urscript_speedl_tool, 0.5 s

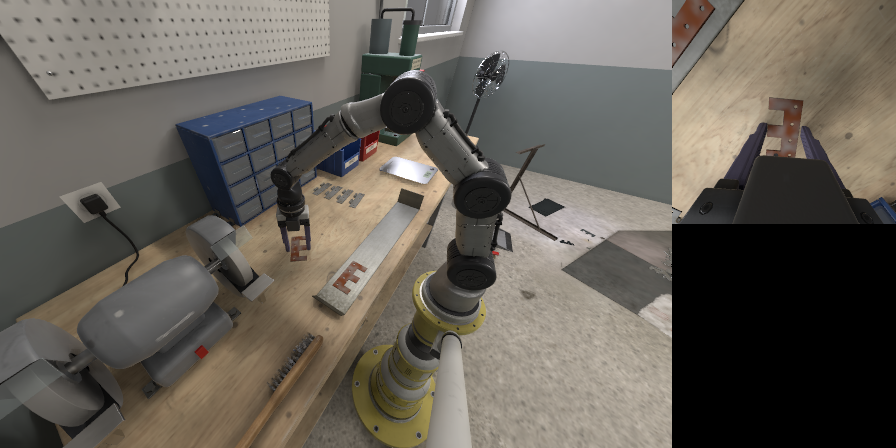R -112 502 472, 0 100 0, -99 0 -11, 49. Camera 514, 0 66 75, 100 0 0

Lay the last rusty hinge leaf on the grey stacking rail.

speedl(in_tool([0.001, -0.011, -0.053, 0.00, 0.00, 0.02]), a=5)
rq_move(140)
